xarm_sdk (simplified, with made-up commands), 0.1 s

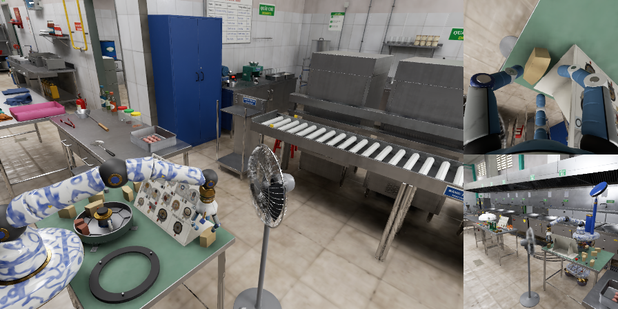R 687 -86 109, 1 13 -99, -36 92 12, 64, tips 0 -40 146, 34 20 146, -35 20 146. Base. Camera 276 -875 880, 50 74 -44, 84 -55 3
arm.set_servo_cartesian([686.8, -85.9, 108.8, 173.4, 3.4, -159.0])
arm.set_gripper_position(383)
arm.move_thumb(0.0, -40.3, 146.1)
arm.move_index(34.3, 19.8, 146.1)
arm.move_middle(-34.8, 20.1, 146.3)
base.move(0.0, 0.0, 0.0)

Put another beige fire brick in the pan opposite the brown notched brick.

arm.set_servo_cartesian([686.6, -85.1, 105.4, 173.5, 3.6, -159.1])
arm.set_gripper_position(385)
arm.move_thumb(0.0, -40.4, 146.1)
arm.move_index(34.4, 20.0, 146.1)
arm.move_middle(-35.0, 20.3, 146.3)
base.move(0.0, -0.1, 0.0)
